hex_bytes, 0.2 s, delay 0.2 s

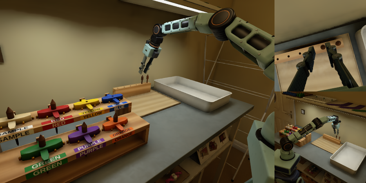R 59 231 1012, -25 92 31, 78 1 62, 32. Base. Camera 409, 3 36 93, 100 -7 0

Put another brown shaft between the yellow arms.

800800800800800800C52800800800
